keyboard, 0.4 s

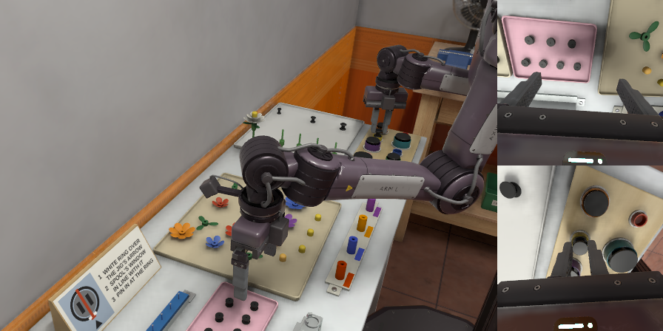R 408 610 1274, 0 100 0, 100 0 -2, 22. L 39 571 621, 0 100 0, 43 0 90, 110. Base. Camera 662, 2 51 86, 100 -5 0

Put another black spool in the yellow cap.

R> f9 z15
